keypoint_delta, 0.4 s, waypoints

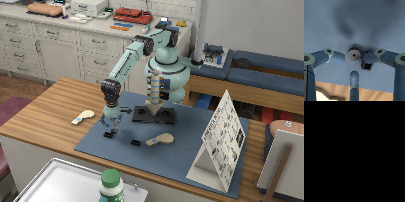R -176 1005 1194, 0 100 0, -59 0 -81, 38, tips 0 -27 133, 23 14 133, -23 14 133. Base. Camera 1054, 2 57 82, 100 -3 0

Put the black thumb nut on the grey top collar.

R499537500498499495503499503t500500500i500500500m500500500 B500500500
